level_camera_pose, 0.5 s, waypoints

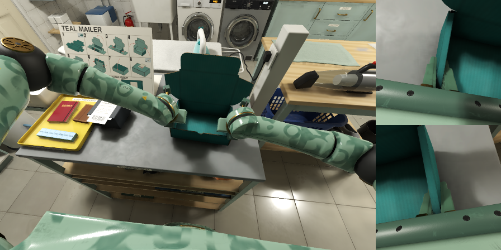R 168 506 358, 8 85 52, 99 1 -17, 9. L -52 491 403, 10 84 54, 98 0 -18, 9. Base. Head 6 53. Camera 526, 0 80 60, 100 0 0
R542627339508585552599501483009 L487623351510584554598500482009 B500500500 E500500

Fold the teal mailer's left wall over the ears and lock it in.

R542630339508584554599501484008 L486624351509584553598501482008 B500500501 E499499
